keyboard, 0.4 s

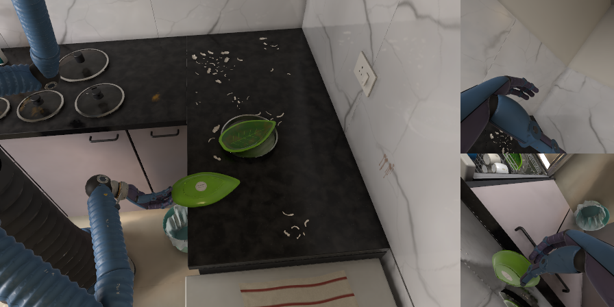R -235 977 571, 97 -7 22, 9 99 -8, 33, tips 15 18 144, 23 66 142, 6 66 142, -11 67 137. L -370 387 1006, 99 15 -3, -5 14 -99, 116, tips 15 27 139, 23 -111 142, 6 -111 142, -11 -112 137. Camera 1895, -2 80 61, 100 2 0

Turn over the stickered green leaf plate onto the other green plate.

R> d22 f1 w4
